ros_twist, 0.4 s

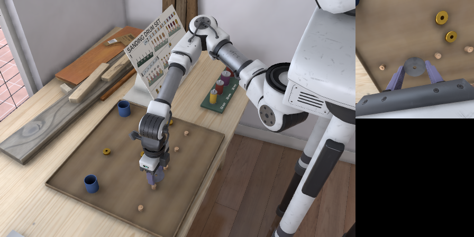R 549 173 63, 0 0 -100, 5 -100 0, 54. Base. Camera 196 713 952, 32 -63 -70, -89 -46 1

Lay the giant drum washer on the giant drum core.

twist: {linear: {x: -0.001, y: -0.257, z: 0.093}, angular: {x: 0.00, y: 0.00, z: 0.00}}
gripper: {position: 0.044}
cmd_vel: {linear: {x: 0.000, y: 0.000}, angular: {z: 0.000}}
